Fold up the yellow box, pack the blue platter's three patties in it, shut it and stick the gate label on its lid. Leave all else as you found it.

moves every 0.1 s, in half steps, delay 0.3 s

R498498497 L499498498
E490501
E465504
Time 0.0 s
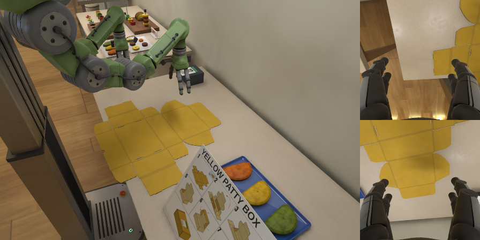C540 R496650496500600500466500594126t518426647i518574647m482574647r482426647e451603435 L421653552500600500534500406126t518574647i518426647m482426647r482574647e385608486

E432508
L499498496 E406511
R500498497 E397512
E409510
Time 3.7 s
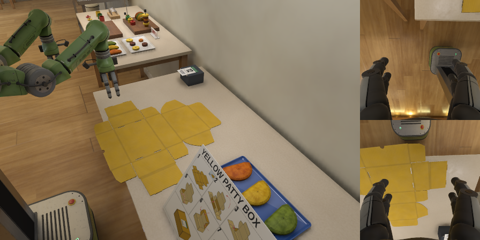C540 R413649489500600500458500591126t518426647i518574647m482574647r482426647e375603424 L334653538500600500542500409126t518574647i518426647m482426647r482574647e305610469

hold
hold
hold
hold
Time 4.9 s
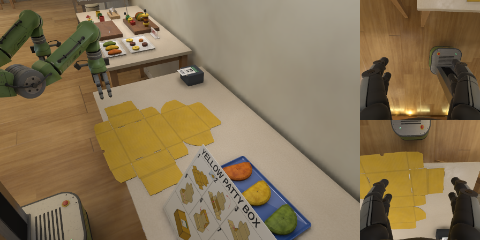C540 R407649488500600500457500590126t518426647i518574647m482574647r482426647e368603423 L327653536500600500543500410126t518574647i518426647m482426647r482574647e298610468

L513500500502514496500
L523502502504522495500
L533504505504530495500e505504509
L541504506505538494500e508500511
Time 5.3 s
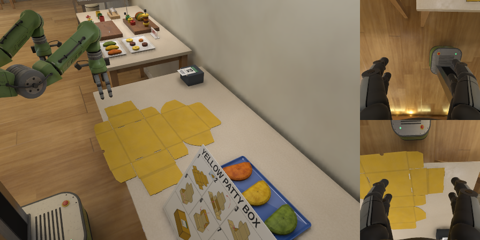C540 R407650488500600500457500590126t518426647i518574647m482574647r482426647e368603423 L328653536500600500541500409126t518574647i518426647m482426647r482574647e298610468

L550504506508544493500e508500511
L557504507511550492500e510504511
L565502507511558492500e513502515
L573502506513564491500e516504517
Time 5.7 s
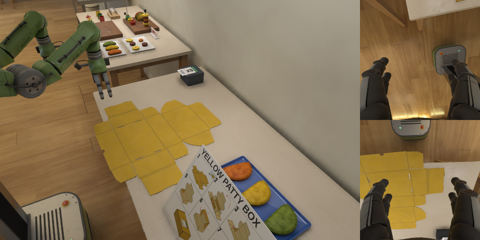C540 R407649488500600500457500590126t518426647i518574647m482574647r482426647e368602423 L335654538504600502520501402126t518574647i518426647m482426647r482574647e299611469

L580502505518568491500e517506515
Re502500501 L586500505520572492500e517508515
Re502496501 L591498503522576491500e522506515
Re502494501 L596496499526580492500e523506513
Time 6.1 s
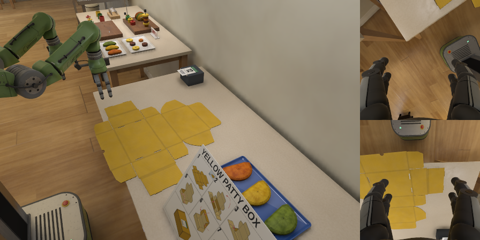C540 R407649488500600500457500590126t518426647i518574647m482574647r482426647e368603423 L349655540511599507479509403126t518574647i518426647m482426647r482574647e302612472

Re502494501 L597494495530582492500e523506511
Re502494501 L601492493532582493500e524504509
Re502494501 L604490487534582494500e527502508
Re502494501 L603486484538580494500e528502507
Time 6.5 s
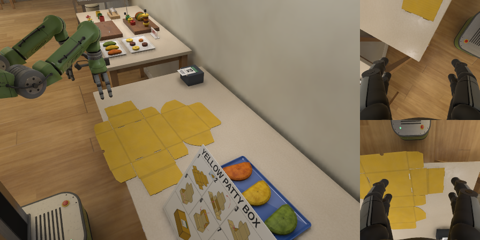C540 R407650488500600500457500590126t518426647i518574647m482574647r482426647e368603423 L369655541522597513432525431126t518574647i518426647m482426647r482574647e307613475

Re502494501 L601484479540580495500e529504505
Re502494501 L600480476542576496500e529502505
Re502494501 L595478472542572496500e530500503
Re502494501 L590478470544568496500e527500499
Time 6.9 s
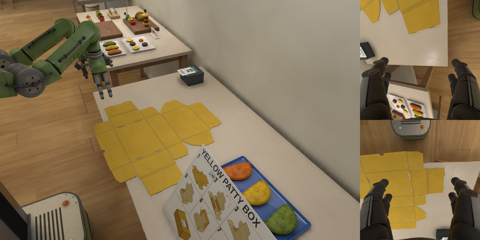C540 R407650488500600500457500590126t518426647i518574647m482574647r482426647e368602423 L391653540535591519408538488126t518574647i518426647m482426647r482574647e312613478

L583476469544564496500
L577478468541558497500
L569478466537552497500
L562478467535546497500
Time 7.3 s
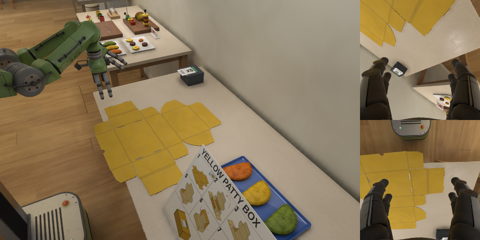C540 R407649488500600500457500590126t518426647i518574647m482574647r482426647e368601422 L412649535549584524419534548126t518574647i518426647m482426647r482574647e319613478

L552480469532538498500
L541482473526532497500
L533484478521526497500
L524488483516518499500
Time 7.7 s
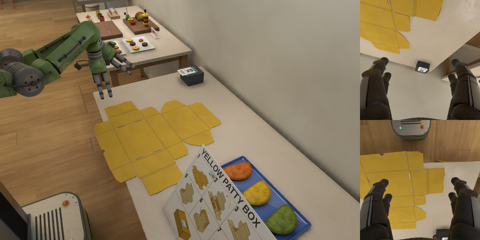C540 R407650488500600500457500590126t518426647i518574647m482574647r482426647e368600422 L428645529560576525445516582126t518574647i518426647m482426647r482574647e324614478

L514492489512510499500
L505496494
L500498496501502498500
hold
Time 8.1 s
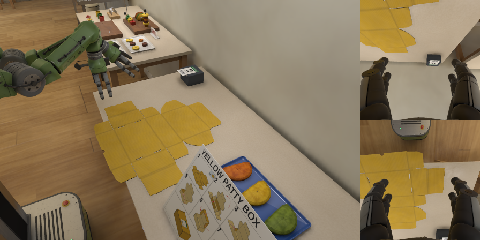C540 R407650488500600500457500590126t518426647i518574647m482574647r482426647e368600422 L436642525565572525462503592126t518574647i518426647m482426647r482574647e326614477

hold
hold
L499498497
L497496496
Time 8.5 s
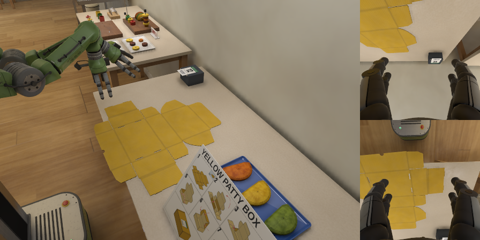C540 R407650488500600500457500590126t518426647i518574647m482574647r482426647e368600422 L437642524566571525465500594126t518574647i518426647m482426647r482574647e326614477

hold
L498498495
hold
hold
hold
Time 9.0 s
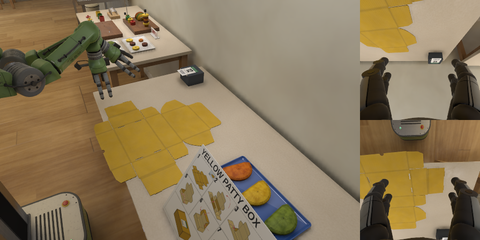C540 R407650488500600500457500590126t518426647i518574647m482574647r482426647e368600422 L437641524566570525465500594126t518574647i518426647m482426647r482574647e326614477

R502498496
R510500494500498496500
R526502488498494490500
R545502479496490485500
R565502471495488478500
R582500462494484471500
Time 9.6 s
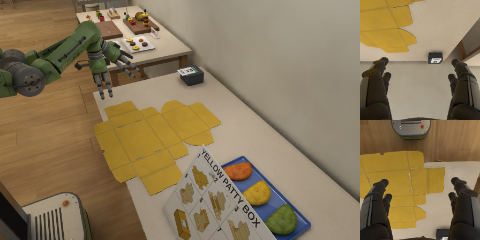C540 R408650487501600500456501590126t518426647i518574647m482574647r482426647e368601422 L437641523566571525465500594126t518574647i518426647m482426647r482574647e326614477

R597498453489480466500
R613490443483476461500
R627480434477470456500
R635470425470468451500
